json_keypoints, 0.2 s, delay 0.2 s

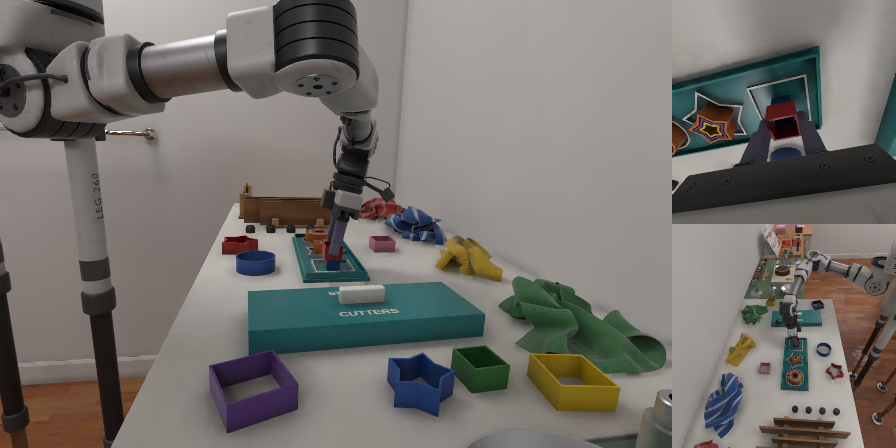R 545 334 58, -19 -8 -98, 40 -92 0, 36. Base. Camera 727 -426 272, -22 95 -21, 97 23 4
{"arm": {"points": [568.1, 343.8, 174.9, 533.9, 359.7, 57.6, 556.4, 308.1, 57.5]}, "base": [0.0, 0.0, 0.000]}

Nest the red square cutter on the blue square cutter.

{"arm": {"points": [568.5, 343.3, 150.1, 535.0, 358.2, 32.8, 556.0, 309.1, 32.7]}, "base": [0.1, 0.3, 0.000]}
